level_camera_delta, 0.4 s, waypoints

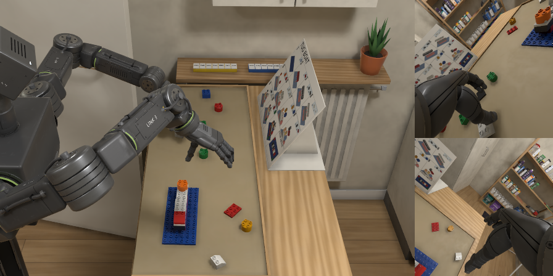R 14 841 943, 0 100 0, 100 0 -1, 81, tips 13 -10 103, 18 89 104, 3 90 105, -11 90 102, -24 88 86. L -77 1093 1368, 0 100 -1, -96 0 29, 50, tips 12 -8 104, 20 -71 105, 5 -70 105, -8 -34 55, -18 -33 50. Base. Camera 1172, 1 64 77, 100 -1 0

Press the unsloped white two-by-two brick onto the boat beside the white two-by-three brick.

R500500500 L497529562501506499499t500500500i500500500m500500500l500500500 B500500500
